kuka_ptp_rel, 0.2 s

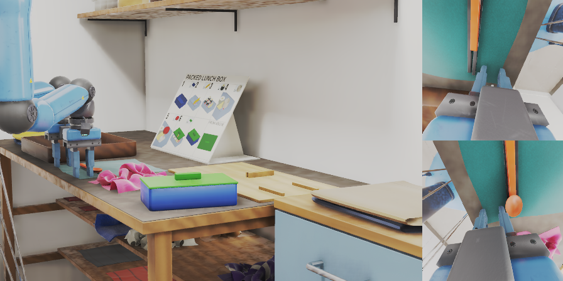R joints -39 -7 109 0 -102 -45, 319 -21 13, 0 0 -100, 99 -10 0, 28. L joints -9 -15 116 0 -101 -87, 339 175 13, 0 0 -100, -100 10 0, 27. Torso joints 687. Base. Camera -421 -1776 344, 55 83 -13, 83 -55 -1

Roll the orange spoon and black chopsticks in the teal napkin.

R: PTP_REL {A1 -0.01, A2 0.05, A3 -0.05, A4 0.00, A5 -0.02, A6 0.01}
R: GRIP(21.4)
L: PTP_REL {A1 0.05, A2 0.03, A3 -0.04, A4 0.02, A5 0.00, A6 -0.05}
L: GRIP(21.3)
